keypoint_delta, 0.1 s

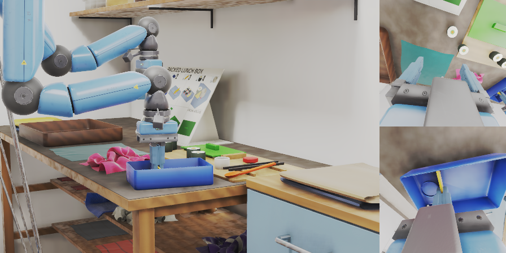R -83 307 1523, 0 100 0, 96 0 27, 3. L -135 165 2031, 0 100 0, 56 0 -83, 94. Base. Camera 344, 0 13 99, 100 1 0

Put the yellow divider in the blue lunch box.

R500502500505501501496501499 L500500500
